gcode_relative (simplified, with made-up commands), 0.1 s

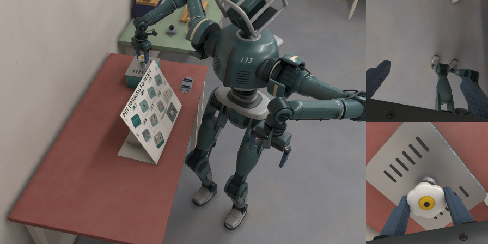R 73 -590 143, -1 -1 -100, 2 100 -1, 52. L 392 344 339, 0 -1 -100, 0 -100 1, 110. Base. Camera 1210 628 1268, -56 -45 -70, -65 76 3

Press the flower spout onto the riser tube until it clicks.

T1 G91 G1 X0.5 Y0.7 Z6.0 A0.0 B0.0 C0.0 S41.7
